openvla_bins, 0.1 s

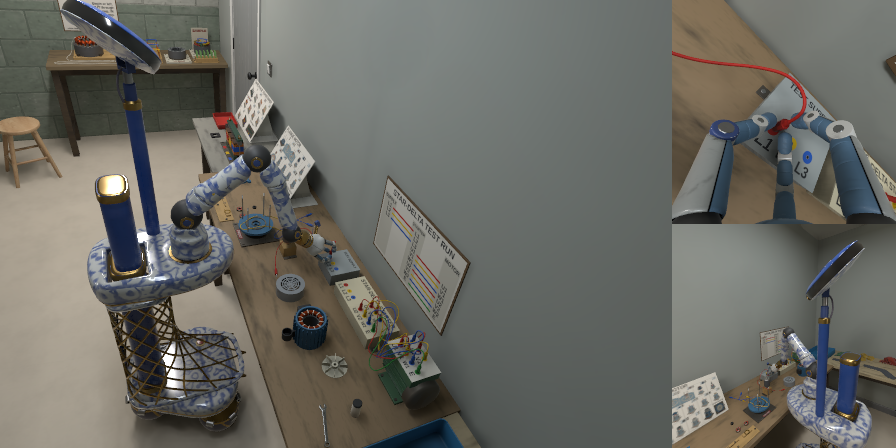R -27 122 1877, 57 35 74, 60 44 -67, 19, tips 0 -18 146, 15 9 146, -14 9 146. Base. Camera 1302, 11 -80 -59

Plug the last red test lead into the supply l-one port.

128 128 127 124 123 132 38 128 129 128 126 128 128 128 128 128 128 128 128
